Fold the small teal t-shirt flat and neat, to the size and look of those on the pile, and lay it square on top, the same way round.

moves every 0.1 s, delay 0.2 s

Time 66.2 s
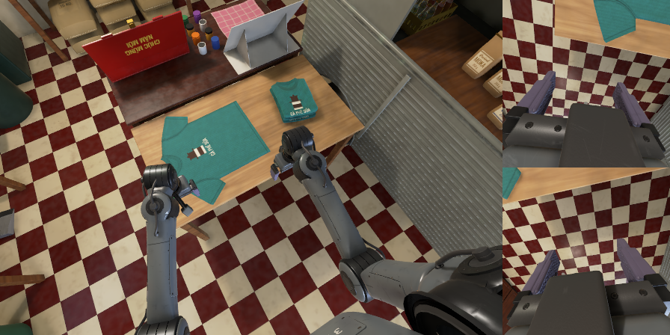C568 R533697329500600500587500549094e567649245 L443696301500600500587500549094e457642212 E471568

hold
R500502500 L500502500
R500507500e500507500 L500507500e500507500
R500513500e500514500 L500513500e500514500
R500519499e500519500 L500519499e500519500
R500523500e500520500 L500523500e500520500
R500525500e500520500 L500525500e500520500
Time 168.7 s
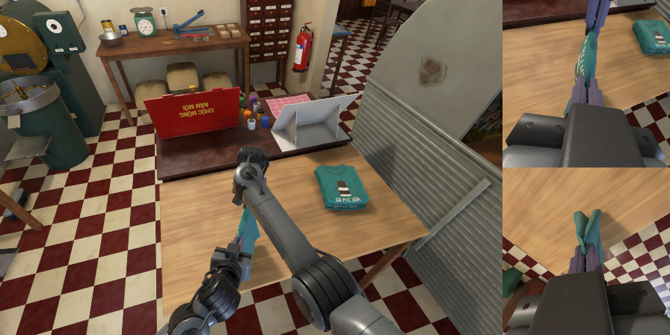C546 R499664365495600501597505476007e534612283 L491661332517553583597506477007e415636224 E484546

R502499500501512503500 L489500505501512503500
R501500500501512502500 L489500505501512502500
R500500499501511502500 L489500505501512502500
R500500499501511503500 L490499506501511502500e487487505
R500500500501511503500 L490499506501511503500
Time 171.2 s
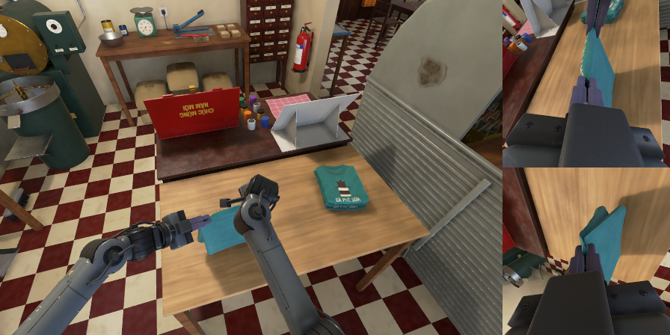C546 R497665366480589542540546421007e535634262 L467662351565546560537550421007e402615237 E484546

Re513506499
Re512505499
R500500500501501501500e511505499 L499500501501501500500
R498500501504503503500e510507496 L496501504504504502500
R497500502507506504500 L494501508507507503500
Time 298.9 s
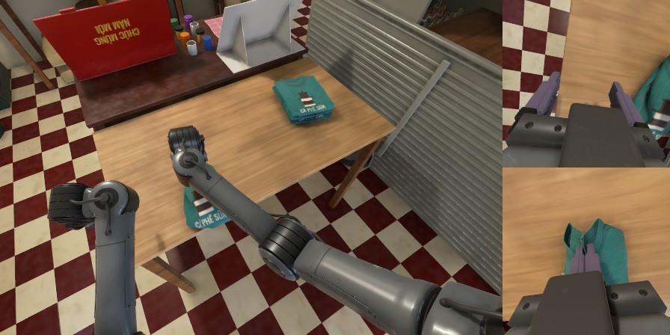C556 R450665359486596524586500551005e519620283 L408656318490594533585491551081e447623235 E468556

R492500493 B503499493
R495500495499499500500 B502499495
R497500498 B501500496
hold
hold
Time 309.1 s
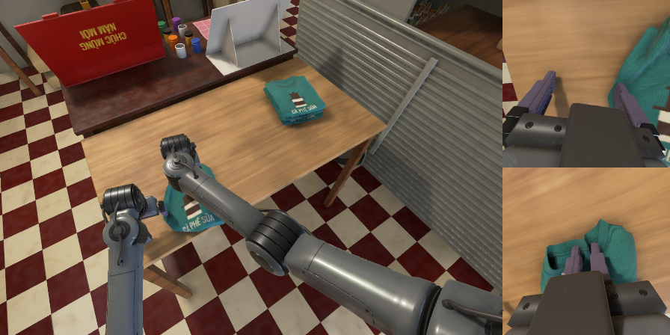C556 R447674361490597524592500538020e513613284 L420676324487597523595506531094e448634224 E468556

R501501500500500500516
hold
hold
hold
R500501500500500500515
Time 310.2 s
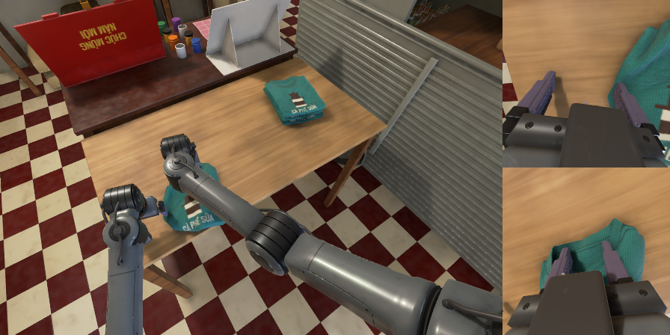C556 R447674361490597524593500538057e513612284 L420676324487597523595506531094e448634224 E468556

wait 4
R500500499
R500499499 L500500500
R501496499500499500500 L500498499500501500500
R502492500500498500500 L500495499
R502489500500497499500 L500492500499502501500
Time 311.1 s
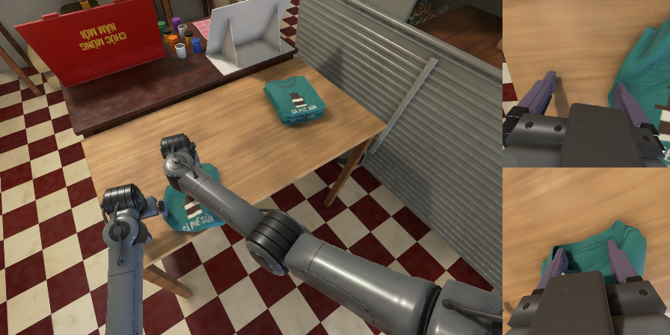C556 R447673361490597524592500538065e514613284 L420676324487597523595505531094e448634224 E468556

R501486500500496499503 L499488501
R502482500501496499500 L499485500500502501500
R504480500501495499504 L499484499500503501500
R505479500500494498500 L499483499500503501500
R506482500500493498500 L498484499499504501500
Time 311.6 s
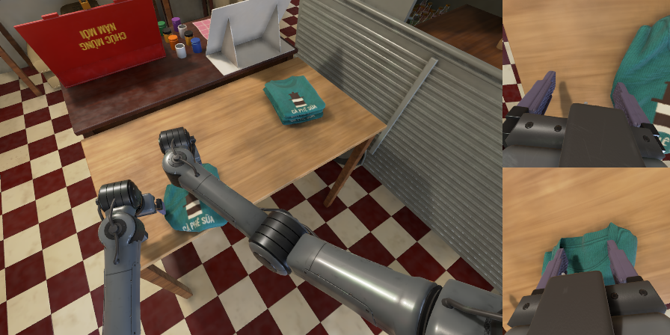C556 R448665361490596524590498544069e516615285 L420670323487597523596507527094e447633224 E468556

R506487501501491498500 L497487500499506501500
R508494501501489497504 L497491499499509501500
R509497500501485497500 L498493498498513502500
R509498501501483497500 L498494498497515503500
R510498502501482496500 L498494499497516503500
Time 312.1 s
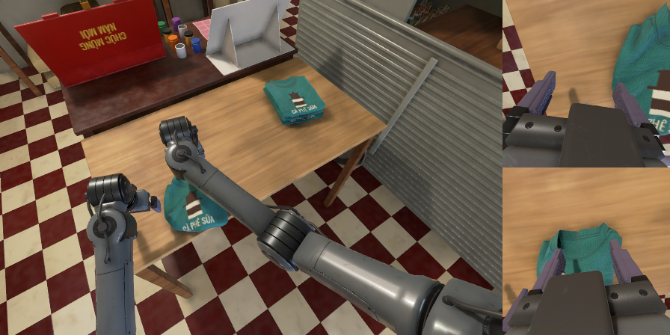C556 R452658361490597524580493560073e521618287 L418663323488597523599509514094e447632225 E468556

R511498502501482496505 L497494499497517503500
R513498502501482496500 L496495498497517504500
R514499502501482496500 L495495498498517503500
R515499503501482497500 L495495497498517503500
R515499504501483497505 L495496498497516503500
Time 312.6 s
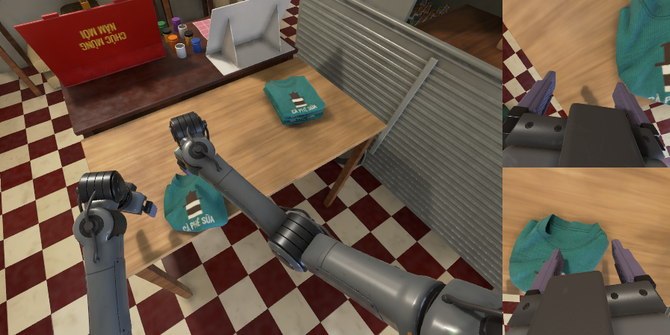C556 R458657362489597522554487583078e526623287 L416660322488597521597516481094e446631226 E468556

R516499503501483496500 L495496498497516503500
R518499504501482496500 L494496497497517503500
R519499504501482496500 L494497497498517504500
R519500504501482496505 L493497497498516503500
R520500505501482497500 L493497496497516503500
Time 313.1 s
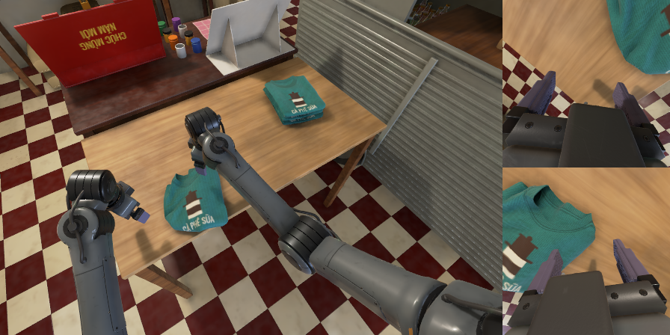C556 R468656364488597520521482596083e532627287 L413657320489597520585520450094e445630227 E468556

R522500506501483497500 L493498497497517503500
R523499506501483496500 L492499497497517503500
R521500505501483496504 L492498497498515503500
R519500505501485497500 L493499497498513503500
R517500504501488497500 L494500497498512503500
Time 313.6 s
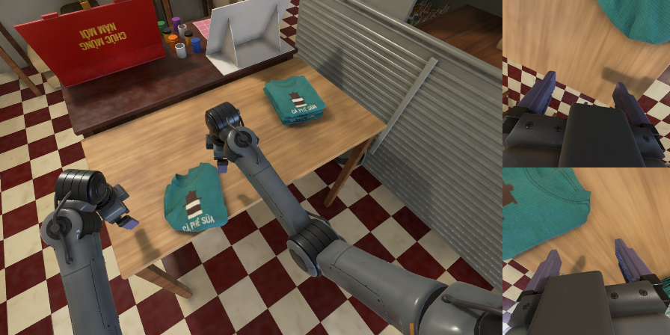C556 R480656367488598519486480597092e537630286 L409656318489598518563521425094e444628229 E468556

R515500504501490498500 L495500497498510502500
R512500503501492498500 L496499498499507501500
R509500502500494499500 L497500499499505501500
R505500501500496499500 L498500499499503501500
hold
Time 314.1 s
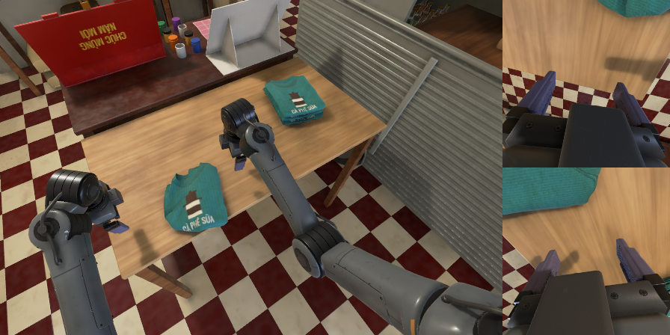C556 R488656369489598518465479591092e539631286 L407656317489598518547521414094e443627229 E468556

R500500500
hold
hold
R498500497 L504500502500501500500
R494499494500501500500 L508499504
R490499489 L513498507500501500500
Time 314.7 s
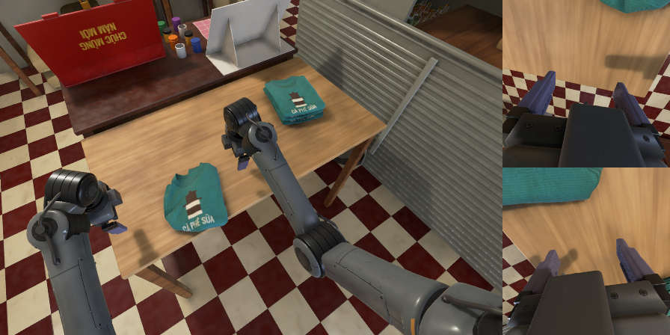C556 R489656369489598518463479591092e539631286 L406656317489598517545520413094e443627229 E468556

R488498486500502501500 L517498509500502500500
R486498485 L519498510500502500500
R486498484500501500500 L520499510500502501500
R486499484499501500500 L520498510500502501500
R486498484499502501500 L520498510500502500500
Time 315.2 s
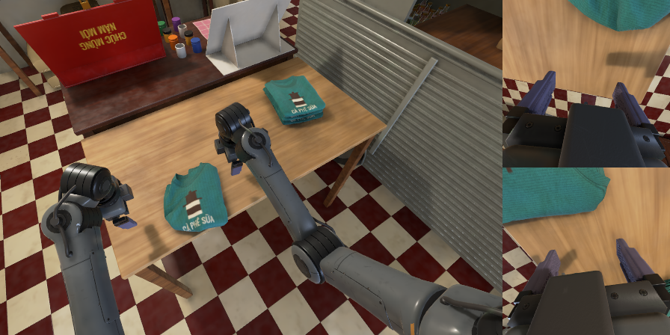C556 R482655362489598518465479591092e538633283 L415655321489598517542520412094e446626231 E468556

R486498485 L520498511500502500500
R486498485500502500500 L520498510500502500500
R486498484 L520498510500502500500
R486498485500501500500 L518498510
R489499489 L514499508500501500500
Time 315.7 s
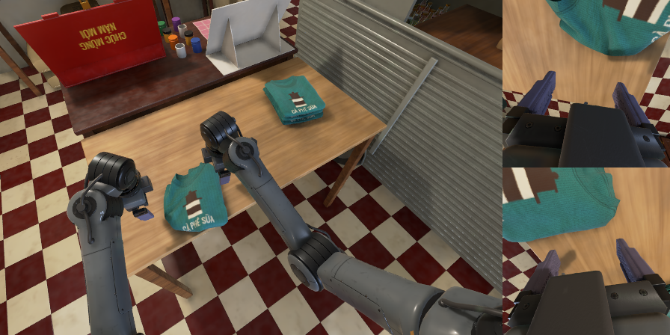C556 R475654353489598518468479593092e536634280 L426654327489598518538521410094e449624235 E468556

R494499493 L510499505
R498500496499501500500 L505499502500501500500
hold
R499500500
hold
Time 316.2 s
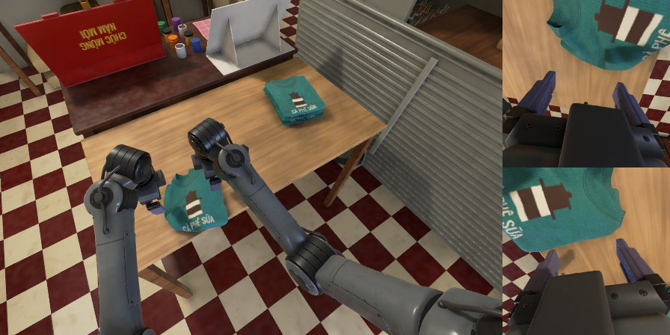C556 R471653348489598517470480593092e534634279 L432653330489598518537521409094e450623236 E468556

hold
R501501501500501501500 L500501500500499500500
R500501501500503501500 L500502501500497499497
R500502502500505501500 L500502502500496499500
R500502503500507501496 L500502503501495499500
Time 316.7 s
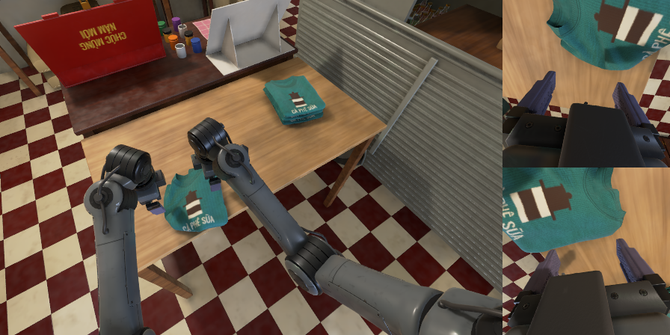C556 R470654349489598517471480594092e535634278 L432654330489598518538521410094e450622236 E468556

R500503503500509501500 L500503503501494498500
R499504504499510502492 L499504503501493497492
R499504505499512502500 L499504504501492497500
R499504505499514503496 L500505505501490497495
R499505505499514503500 L500506505502489497500
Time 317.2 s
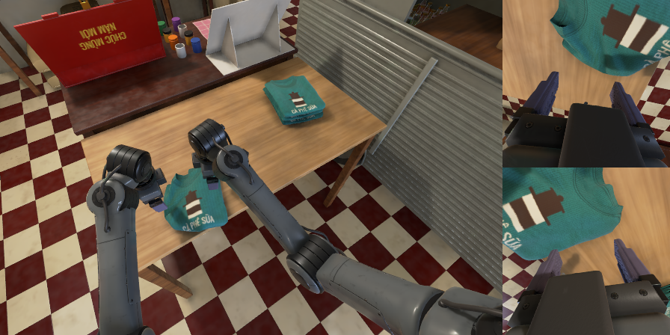C556 R470655351489598518487480597084e535633280 L432655332491598518549520415084e450622237 E468556

R499506505499514502496 L500506505502490497496
R499505505499515502500 L499506505501490497500
R500505506499515503495 L500505506501489497495
R500505506500515503500 L500506505501489497500
R500506505499515503496 L500506505502489497496
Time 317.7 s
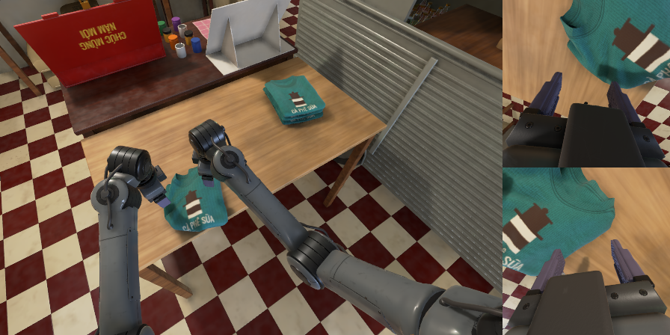C556 R470658353490598519516482597071e536633282 L431659335493598518566518427070e449620238 E468556

R499506505499515503500 L499506505502489497500
R499505505499515502496 L499505505501490497495
R499505506499515502500 L500505506501490496500
R499505506499515503496 L500506506501489496496
R499505505499515503500 L500506505502489497500
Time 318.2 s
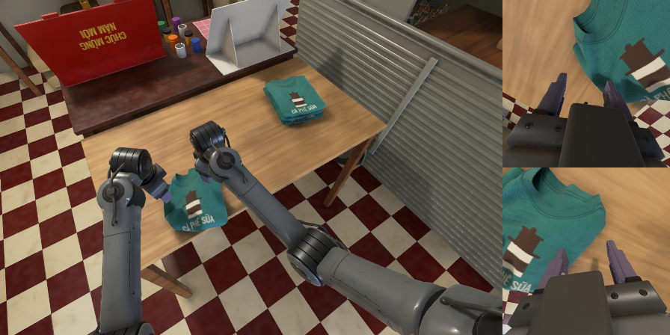C556 R469661356491597521544486588063e535631283 L431662338495598520581515443061e450619239 E468556

R499505504499515503495 L500505504502490497495
R500506505499515502500 L500506505501490497500
R500505506500514502496 L499506506501489497496
R499504506500514503500 L499505506502489497500
R499505505499515503496 L500505505502490497495
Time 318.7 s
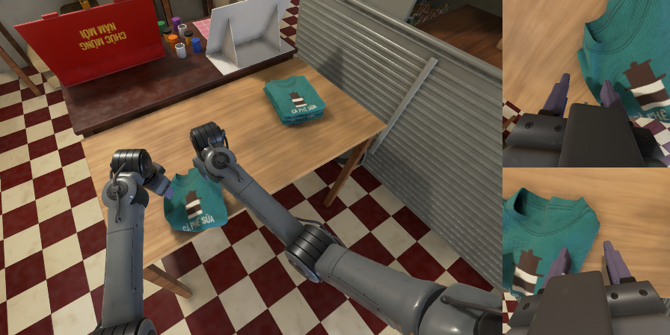C556 R469664359492597521569490572050e534630284 L431665340497598521592511462048e450617241 E468556

R500506504499515503500 L500506505501490497500
R500506505499515502496 L499506505501489496496
R499505506499515502500 L499505505501489496500
R499504505499514503497e491493502 L499505505501490497497
R499504504499512503500 L500505505501491498500
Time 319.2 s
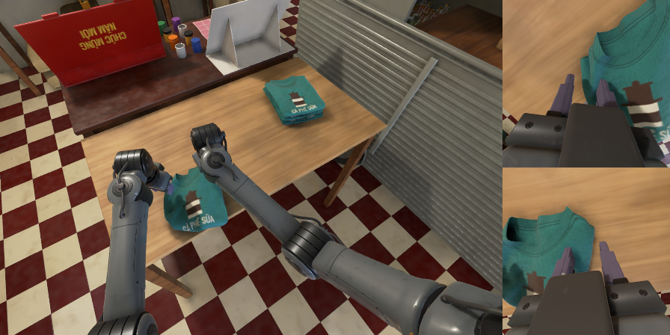C556 R469667362494597522587495549042e531627286 L431668343499597524598505482039e451615242 E468556

R499504503499511502500 L500504504501492498500
R500503503500509501500 L500503503501494498500
R500503503500507501497 L499503503501495498497
R500503502500505501500 L499502502501496499500
R500501501500504501500 L500501501501497500500
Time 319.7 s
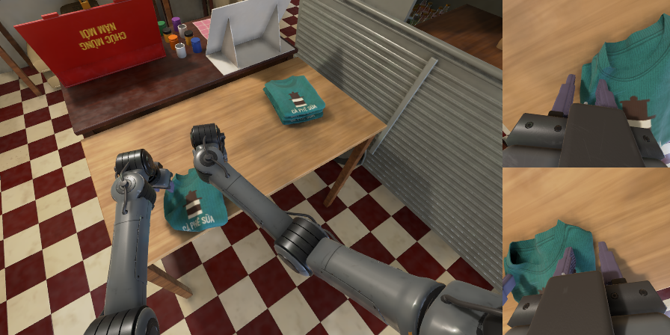C556 R468669365494597522596499530036e528624286 L430671346500597525600501497033e451612244 E468556

hold
R500500500
hold
hold
R500503500 L499503500
R500506500 L500505500
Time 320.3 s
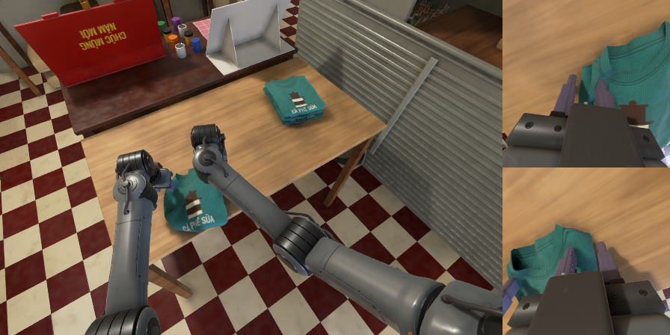C556 R468670365494597522597500525036e527624286 L430671346499597526600500501033e452613244 E468556

R500509500 L500507500
R500510500 L500508500
R500511500 L500508500
R500511500 L500509500
R500509500 L500508500
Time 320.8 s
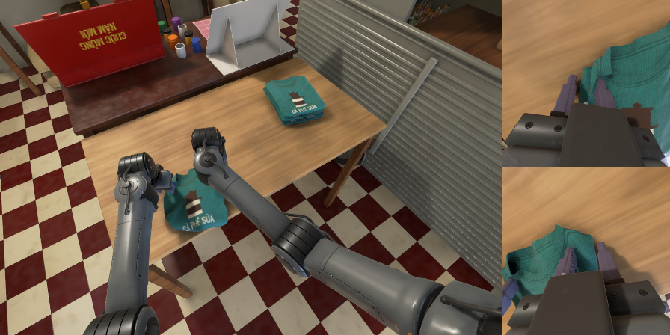C556 R468674365494597522597500525036e527625285 L430674346499597526600500501033e451612244 E468556

R501508500 L500506500
hold
hold
hold
hold
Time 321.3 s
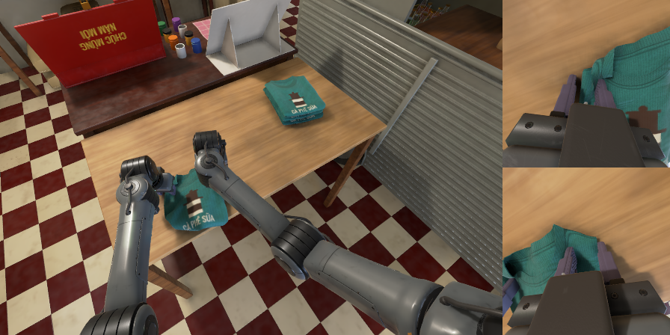C556 R468676365493597522597501525036e526625284 L430677346500597526600500501033e451611245 E468556

hold
hold
hold
R501506499500501498492 L501502499500500500495
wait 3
R502506499500500499504
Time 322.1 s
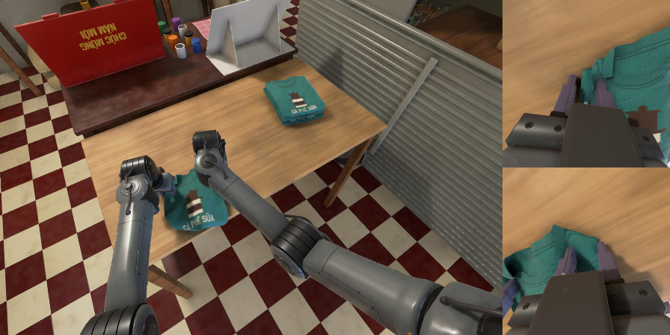C556 R468676365494597522597501525035e526624285 L430677346500597526600500501030e451611245 E468556

hold
R503506499500500499495 L500502498500500500494
hold
R502506498501500499494
hold
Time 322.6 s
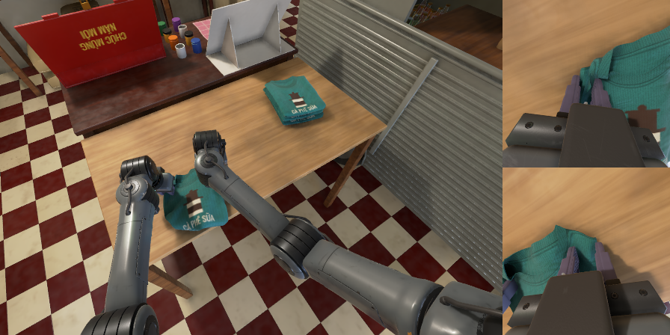C556 R468676365493597521597501525029e526624284 L430677346500596526600500501022e451612244 E468556

hold
hold
R503506498500500498493 L500503498499500500494
hold
hold
R503506498499500499504
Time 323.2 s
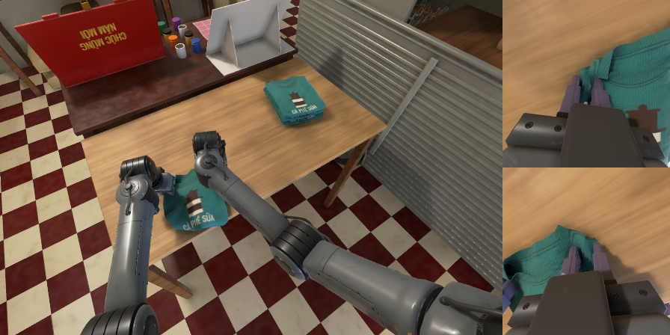C556 R468676365493597522597501525024e526625284 L430677346500597526600500501022e451611245 E468556

hold
hold
R504505499500500499494 L500502498500500501495
hold
R503505498500500498493
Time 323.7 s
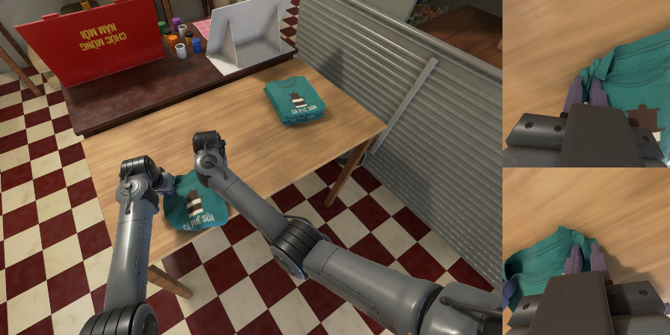C556 R468676365493597522597501525018e526625284 L430677346500597526600500501012e451611245 E468556

hold
hold
hold
R503505499500500499496 L500502498500500500496
hold
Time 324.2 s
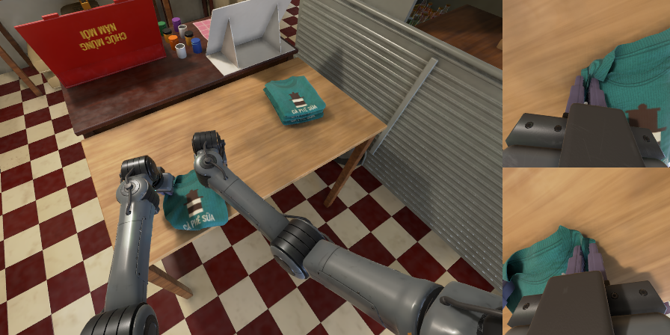C556 R468676365494597522597501525012e526624284 L430677346500597526600500501012e451611245 E468556

hold
hold
L501503499499500500495
hold
R503505499
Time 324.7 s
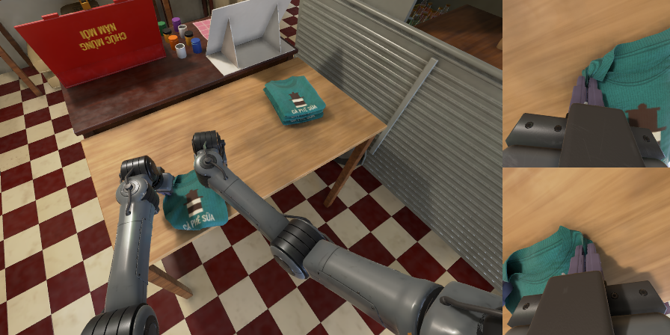C556 R468676365494597522597501525006e526624284 L430677346500597526600500500004e451611245 E468556

L500502498
hold
hold
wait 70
R502502499501500500500 L499500498501499500500
R502499499502499500500 L498497498502497500500
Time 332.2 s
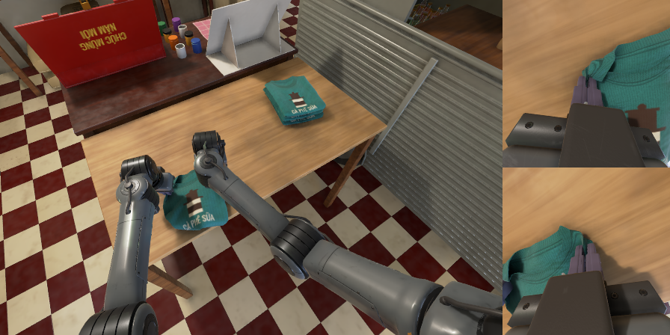C556 R468676365494597522597501525006e526624284 L430677347500597526600500500004e451611245 E468556

R501495499504498500500 L498493498504496501500
R498490501506497501495 L497488499505495501500
R496484501507496502500 L496484499506493501500
R496481501508495502500 L495481500508491501500
R495479502509495502500 L495479500508491501500
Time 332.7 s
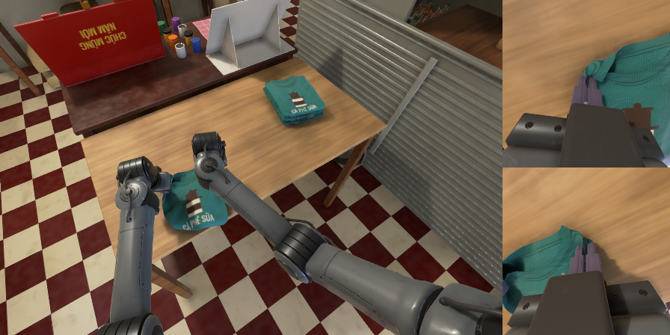C556 R467672365490595530596501529005e529628283 L429671346496594534600500509004e453619240 E468556

R494478501508495503500 L495478499508491501500
R494477501508495503500 L494477499508491502500
R494476502508495503500 L493477499508492503500
R494476502508496503500 L493477499508492503500
R493476501508496504500 L493476499507493503500
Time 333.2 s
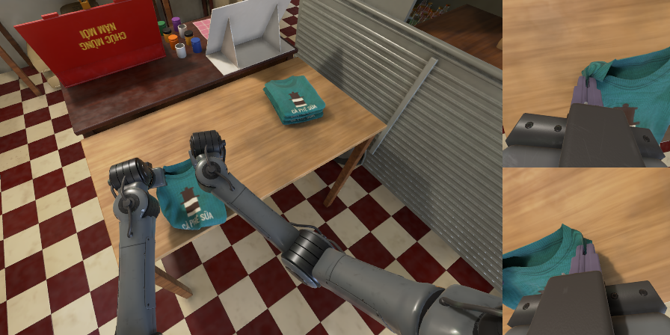C556 R464659366482588543592500538004e533631281 L426659346487588547597501526004e454626233 E468556

R493475501508496504500 L493476499507494503500
R493475501507496504500 L493475499507494503500
R493475501507496503500 L493474499507493503500
R492474501507497503500 L493474499507493503500
R492473502508497504500 L493474499507493503500
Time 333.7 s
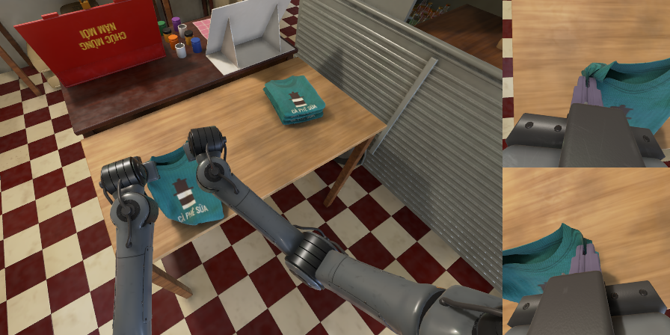C556 R460645366472580553589501545004e535632281 L422645345476579556593501538004e451629230 E468556

R492474502508496504500 L492473499507493503500
R492474501507496503500 L493473500507494503500
R493474501507497503500 L493474499507494503500
R494477501506497503500 L493477499506494503500
R494482500505498503500 L494482499505495503500
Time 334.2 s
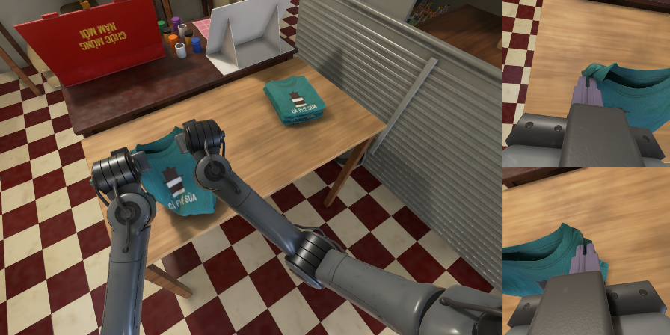C556 R455630367463569562586500551004e534632281 L419630344465569563587500548004e444628229 E468556

R496486500504498502500 L496487500503497502500
R497490500 L497491500502498501500
R499495501501499500500 L498494500
L499498500
R500501500500500500500 L500500499500499500500
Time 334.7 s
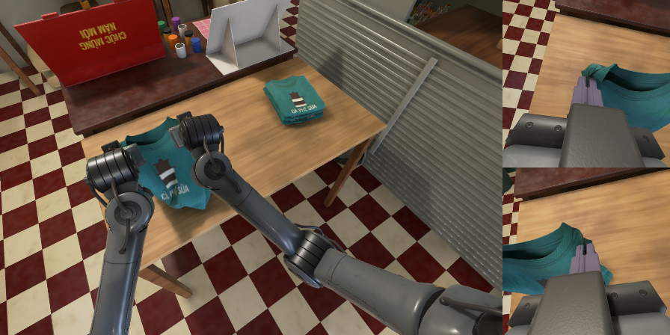C556 R453623367459564565584500553004e533631281 L417623344460565565585500553004e440627229 E468556

hold
L499500500
hold
hold
hold
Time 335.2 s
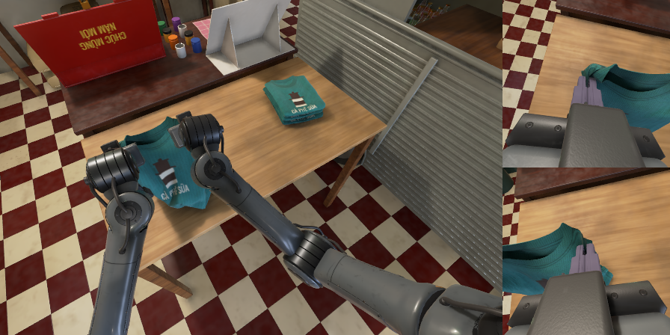C556 R453623367459564565585500553004e533631281 L417623344459565565585500553004e440626229 E468556

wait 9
R500497501501500500500 L499497501501500501500
R499493502502500501500 L498493502502500501500
R498489503502500502500 L497489503502499501500
R497486505503500502500 L497486505503499502500
R497482507504500502500 L496482506504500503500
R496479507505500502500 L495479507505500503500
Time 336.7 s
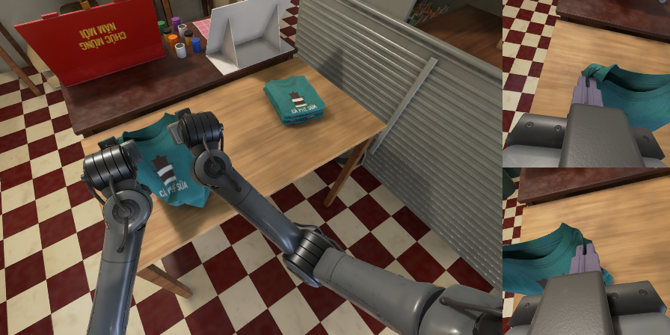C556 R452619368458561567585500553004e532630282 L416619346458561567585500553004e439625230 E468556

R495475508506500503500 L494475508506499503500
R494473510506500504500 L493473510506499504500
R494472510506500504500 L493472510506500504500
R494472510507500504500 L493472510507500504500
R494473510507500504500 L493473510507499504500
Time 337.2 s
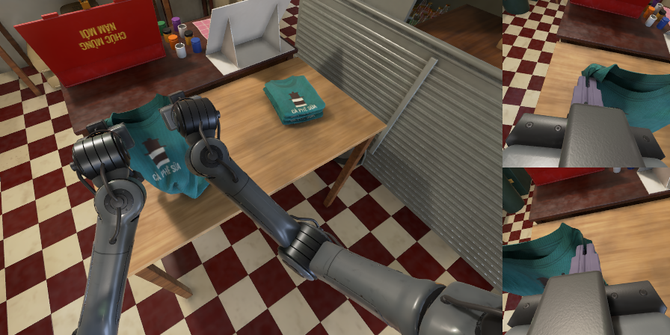C556 R449605373454551573585500553004e529626285 L413605350454551573585500553004e438621233 E468556

R494473510507500504500 L493473510506499505500
R494473511507500504500 L493473510506500505500
R493473511507499504500 L493473510507500504500
R493474510506499504500 L493474511507500504500
R494474511506500504500 L493474510507499504500
